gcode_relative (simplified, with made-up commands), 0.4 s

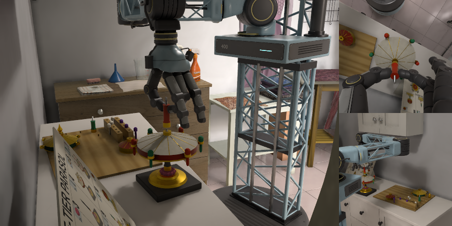R 691 222 1023, 1 2 -100, -9 100 1, 12, tips 0 -20 157, 30 95 176, 0 15 159, -30 95 176. Base. Camera 1204 898 1283, -58 -76 -30, -79 61 -2

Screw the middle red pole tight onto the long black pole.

G91 G1 X-1.1 Y-0.2 Z-3.6 A0.0 B0.0 C0.0 S0.0
